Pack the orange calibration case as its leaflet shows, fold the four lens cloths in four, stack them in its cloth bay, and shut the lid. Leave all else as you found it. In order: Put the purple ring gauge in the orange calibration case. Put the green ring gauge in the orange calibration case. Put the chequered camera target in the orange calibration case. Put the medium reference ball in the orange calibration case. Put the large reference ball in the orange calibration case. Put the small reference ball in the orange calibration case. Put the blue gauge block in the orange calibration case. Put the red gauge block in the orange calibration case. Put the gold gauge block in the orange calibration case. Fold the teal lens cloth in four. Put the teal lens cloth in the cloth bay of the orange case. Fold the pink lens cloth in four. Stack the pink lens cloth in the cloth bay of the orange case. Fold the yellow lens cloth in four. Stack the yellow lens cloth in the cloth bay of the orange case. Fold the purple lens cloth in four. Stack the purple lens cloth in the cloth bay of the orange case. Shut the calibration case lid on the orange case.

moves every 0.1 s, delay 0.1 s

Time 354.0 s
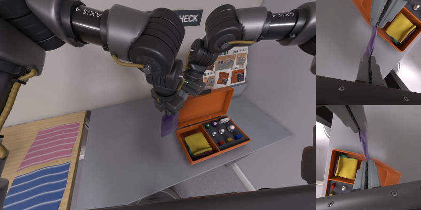C546 R524587334477597489432493573004e597510317 L510587321512597522568508428002e442504310 E495546

B500500498
B500500496
B500500494
R502500500 B500500493
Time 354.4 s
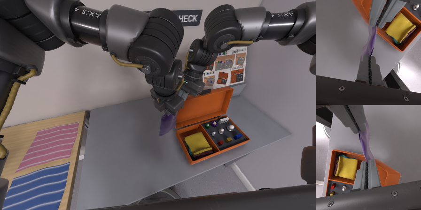C546 R524587334478597488432493573004e597510318 L510587321513597522568508427002e443504309 E495546

B500500491
B500500490
B500500488
B500500487
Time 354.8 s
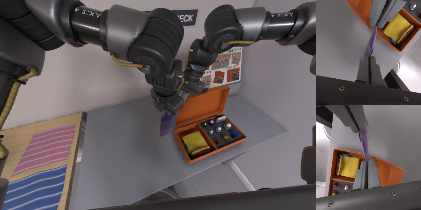C546 R524587334478597488432493573004e597510317 L510587321513597522568508427002e443504310 E495546

B500500486
B500500485
B500500484
B500500484
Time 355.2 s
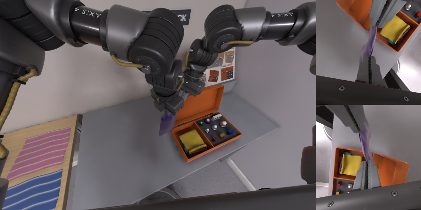C546 R524587334478597488432493573004e597510317 L510587321513597522568508427002e443504310 E495546

B500500483
B500500482
B500500482
B500500482
